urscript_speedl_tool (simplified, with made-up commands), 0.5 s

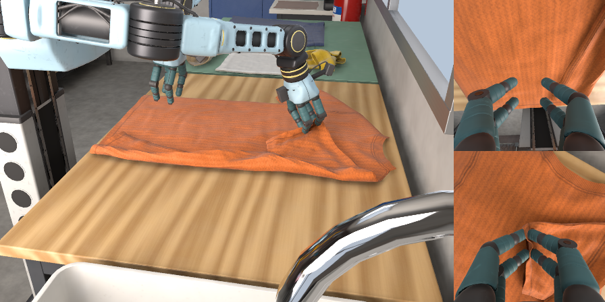R 195 446 969, 32 94 11, 32 0 -95, 0, tips 19 -9 128, 19 5 127, -19 8 129, -19 -7 128. L -150 395 1050, -13 99 4, -28 1 -96, 36, tips 18 26 131, 19 -26 131, -19 -26 131, -19 26 131. Base. Camera 1335, 0 47 88, 100 1 0

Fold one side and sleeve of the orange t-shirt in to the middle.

right: speedl(in_tool([0.005, 0.000, 0.002, 0.00, -0.01, 0.02]), a=5)
right: rq_move(255)
right: set_thumb([0.000, 0.000, 0.000])
right: set_index([0.000, 0.000, 0.000])
right: set_middle([0.000, 0.000, 0.000])
right: set_ring([0.000, 0.000, 0.000])
left: speedl(in_tool([0.001, -0.001, 0.000, 0.00, 0.00, 0.00]), a=5)
left: rq_move(174)
left: set_thumb([0.000, 0.000, 0.000])
left: set_index([0.000, 0.000, 0.000])
left: set_middle([0.000, 0.000, 0.000])
left: set_ring([0.000, 0.000, 0.000])
set_base([-0.004, -0.003, 0.003])
